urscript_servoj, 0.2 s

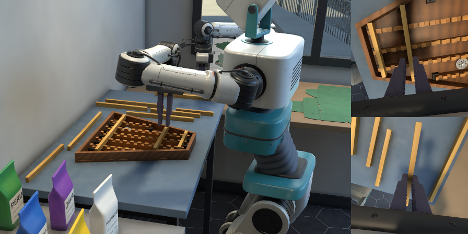R joints 88 72 -80 125 -86 97 33, 361 -305 932, 0 0 -100, 34 -94 0, 10. L joints 103 30 -96 120 -82 85 10, 355 83 934, 4 1 -100, 98 19 4, 16. Torso joints 331. Base. Camera -285 1523 1617, 35 -85 -39, -92 -39 2
servoj([1.5273, 1.2531, -1.3921, 2.1734, -1.5052, 1.6923, 0.5714]) # right
rq_move(235) # right
servoj([1.7955, 0.5294, -1.6718, 2.0996, -1.4332, 1.4909, 0.1747]) # left
rq_move(223) # left
set_torso([0.331])
set_base([0.000, 0.000, 0.0000])

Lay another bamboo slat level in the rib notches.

servoj([1.5614, 1.1092, -1.4234, 2.2132, -1.4916, 1.6857, 0.5793]) # right
rq_move(255) # right
servoj([1.7952, 0.5367, -1.7006, 1.9711, -1.4847, 1.4852, 0.0404]) # left
set_base([0.000, 0.000, 0.0002])
